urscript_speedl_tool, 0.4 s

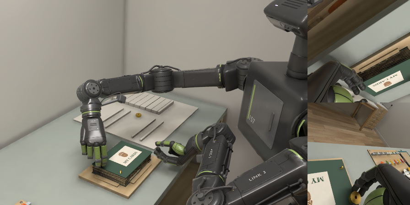R -132 611 848, 4 100 -3, 25 -4 -97, 19, tips 15 29 125, 24 63 126, 6 63 125, -10 40 66, -21 38 60. L 56 590 903, -91 0 42, -5 -99 -10, 14, tips 15 -32 124, 24 -61 125, 6 -61 125, -10 -40 66, -22 -40 59. Base. Camera 1528, 3 42 90, 100 -7 0

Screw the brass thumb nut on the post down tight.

speedl(in_tool([0.002, -0.001, 0.000, 0.01, -0.01, 1.13]), a=5) # right
rq_move(243) # right
set_thumb([0.002, 0.003, -0.002]) # right
set_index([-0.001, -0.005, -0.002]) # right
set_middle([0.001, -0.006, 0.001]) # right
set_ring([0.000, 0.000, 0.000]) # right
set_little([0.000, 0.000, 0.000]) # right
speedl(in_tool([-0.001, 0.000, 0.000, 0.00, 0.00, 0.00]), a=5) # left
rq_move(217) # left
set_thumb([0.000, 0.000, 0.000]) # left
set_index([0.000, 0.000, 0.000]) # left
set_middle([0.000, 0.000, 0.000]) # left
set_ring([0.000, 0.000, 0.000]) # left
set_little([0.000, 0.000, 0.000]) # left
set_base([0.000, 0.000, 0.000])
